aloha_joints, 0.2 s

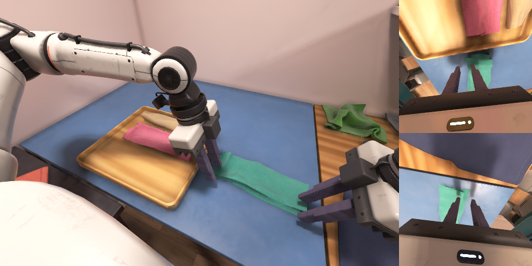R joints 103 42 -96 118 103 -70 -23, 393 -67 46, 3 31 -95, -99 -12 -7, 33. L joints 112 57 -105 128 102 -69 -15, 374 148 45, 10 -28 -95, 99 12 7, 33. Torso joints 201. Base. Head 32 42. Camera 141 44 397, 63 39 -67, 53 -85 0
[1.955, 1.003, -1.830, 2.236, 1.786, -1.198, -0.264, 0.26, 1.801, 0.727, -1.679, 2.052, 1.797, -1.216, -0.405, 0.26, 0.201, 0.000, 0.000, 0.000, 0.558, 0.733]

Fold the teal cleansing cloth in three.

[1.947, 0.990, -1.814, 2.177, 1.832, -1.211, -0.310, 0.28, 1.794, 0.707, -1.663, 1.981, 1.845, -1.244, -0.453, 0.28, 0.201, 0.000, 0.000, 0.000, 0.561, 0.733]
